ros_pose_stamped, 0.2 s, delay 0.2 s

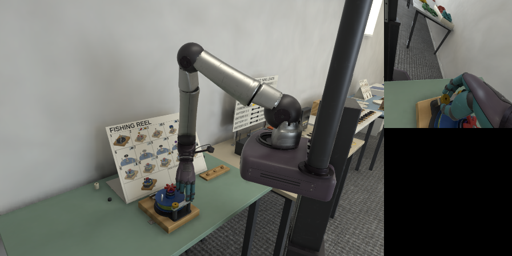R 352 49 109, -2 4 -100, -45 89 5, 21, tips 14 27 125, 24 63 126, 7 63 126, -10 40 66, -21 39 60. Base. Camera 17 857 732, 36 -86 -35, -91 -41 6
pose: {position: {x: 0.3518, y: 0.0487, z: 0.1092}, orientation: {x: 0.233, y: -0.972, z: -0.022, w: 0.006}}
gripper: {position: 0.0210}
thumb: {thumb_x: 0.0142, thumb_y: 0.0273, thumb_z: 0.1249}
index: {index_x: 0.0245, index_y: 0.0631, index_z: 0.1264}
middle: {middle_x: 0.0066, middle_y: 0.0634, middle_z: 0.1264}
ring: {ring_x: -0.0098, ring_y: 0.0399, ring_z: 0.0660}
little: {little_x: -0.0211, little_y: 0.0387, little_z: 0.0597}
base: {forward: 0.0000, left: 0.0000, turn_left: 0.000}

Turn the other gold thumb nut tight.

pose: {position: {x: 0.3511, y: 0.0488, z: 0.1082}, orientation: {x: 0.036, y: -0.999, z: -0.022, w: 0.002}}
gripper: {position: 0.0033}
thumb: {thumb_x: 0.0163, thumb_y: 0.0420, thumb_z: 0.1208}
index: {index_x: 0.0233, index_y: 0.0564, index_z: 0.1243}
middle: {middle_x: 0.0056, middle_y: 0.0579, middle_z: 0.1233}
ring: {ring_x: -0.0098, ring_y: 0.0399, ring_z: 0.0630}
little: {little_x: -0.0201, little_y: 0.0387, little_z: 0.0567}
base: {forward: 0.0001, left: -0.0001, turn_left: 0.000}
